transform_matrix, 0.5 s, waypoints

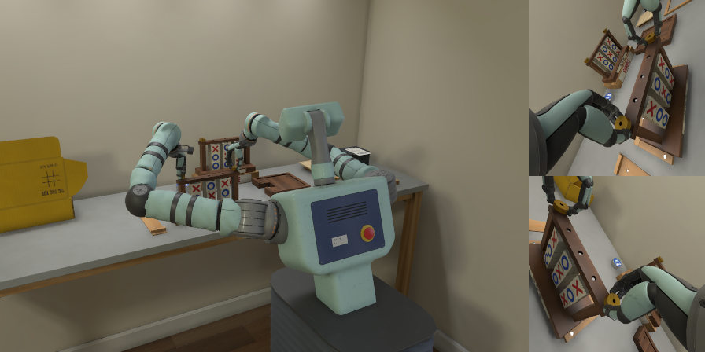R 603 65 974, 0 0 -100, 93 38 0, 19, tips 13 24 104, 18 55 105, 3 56 105. L 601 276 973, 0 0 -100, -83 55 0, 19, tips 13 -24 104, 16 -56 105, 3 -54 105. Base. Camera -873 755 1526, 82 -46 -34, -48 -88 2
right matrix: -0.377 0.926 0.000 0.603 0.926 0.377 0.003 0.065 0.003 0.001 -1.000 0.974; gripper: 0.019; thumb: 0.013 0.024 0.104; index: 0.018 0.055 0.105; middle: 0.003 0.056 0.105
left matrix: -0.554 -0.832 -0.002 0.601 -0.832 0.554 0.000 0.276 0.001 0.001 -1.000 0.973; gripper: 0.019; thumb: 0.013 -0.024 0.104; index: 0.016 -0.056 0.105; middle: 0.003 -0.054 0.105
base: 0.000 0.000 0.000

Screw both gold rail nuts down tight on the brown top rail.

right matrix: 0.341 0.940 0.008 0.605 0.940 -0.341 0.005 0.063 0.007 0.006 -1.000 0.974; gripper: 0.005; thumb: 0.013 0.033 0.101; index: 0.017 0.050 0.104; middle: 0.004 0.052 0.104
left matrix: -0.951 -0.310 0.004 0.602 -0.310 0.951 -0.002 0.276 -0.004 -0.003 -1.000 0.973; gripper: 0.004; thumb: 0.012 -0.034 0.102; index: 0.016 -0.047 0.103; middle: 0.004 -0.052 0.104
